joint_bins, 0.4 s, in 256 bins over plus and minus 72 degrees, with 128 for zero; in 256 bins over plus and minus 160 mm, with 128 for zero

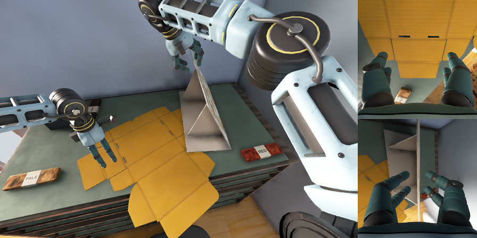R joints 114 4 -110 47 -92 104 -52, 619 -166 1109, 19 -51 -84, -11 -86 50, 29, tips 19 -23 131, 19 23 131, -19 22 131, -19 -22 131. L joints 114 46 -127 107 -78 68 -102, 460 204 893, 0 0 -100, -91 -41 0, 112, tips 19 66 131, 19 -66 131, -19 -66 131, -19 66 131. Torso joints 665. Base. Head -12 48. Camera 132 -15 1364, 65 -14 -74, -21 -98 0

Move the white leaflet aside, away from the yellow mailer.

124 140 126 145 125 121 135 43 128 127 128 128 129 129 128 130 128 128 128 129 128 128 128 128 128 128 128 255 128 128 128 128 128 128 128 128 128 128 128 128 128 128 128 128 128 128
